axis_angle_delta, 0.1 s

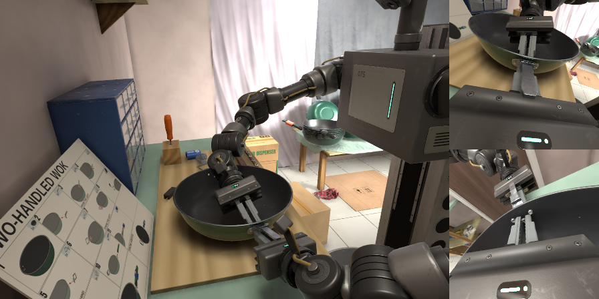R 553 215 76, -19 93 -32, 96 11 -26, 8. L 546 248 67, 19 -95 -24, -98 -20 0, 7. Base. Camera 695 733 475, -14 -92 -36, -98 17 -5

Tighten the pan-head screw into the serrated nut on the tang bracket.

right position: 0.0 0.0 0.0; rotation: -0.18 0.92 -0.33 28.5; gripper: 0.0
left position: 0.0 -0.1 -0.1; rotation: 0.65 0.40 -0.65 0.2; gripper: 0.0
base: 0.0 0.0 0.0
